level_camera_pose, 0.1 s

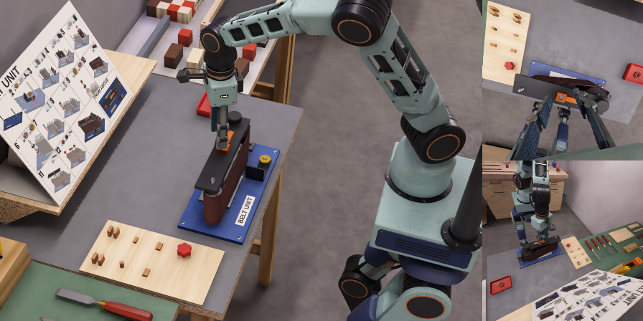R -12 1208 1300, 0 100 0, -23 0 97, 52. Base. Camera 1400, 2 71 71, 100 -3 0
R497802575500600500477500597052 B500500500

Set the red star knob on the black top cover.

R492802562500600500442500581052
